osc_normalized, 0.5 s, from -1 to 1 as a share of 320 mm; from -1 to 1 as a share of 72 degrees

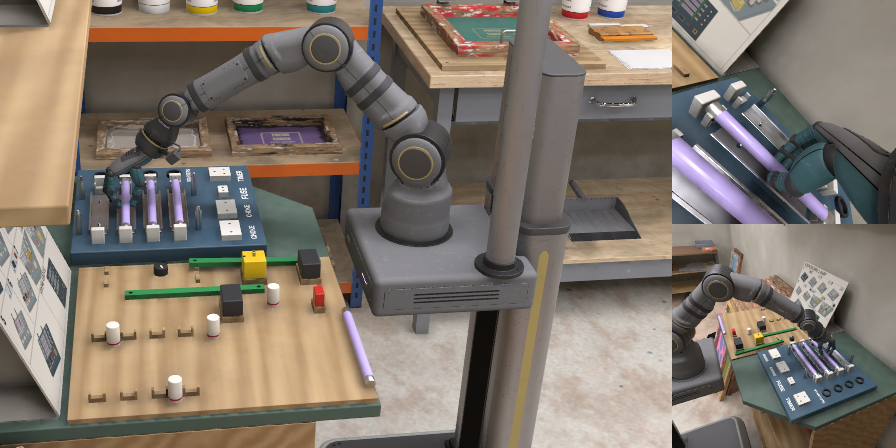R 605 -136 57, 0 -1 -100, 100 -4 0, 12, tips 13 27 104, 18 51 105, 4 52 105. Base. Camera 558 1709 969, -18 -87 -46, -98 17 5

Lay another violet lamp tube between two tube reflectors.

[-0.001, 0.001, 0.047, 0.007, 0.000, 0.035, 0.52, -0.001, -0.023, 0.004, 0.000, 0.016, 0.003, 0.000, 0.016, 0.003, 0.000, 0.000, 0.000]
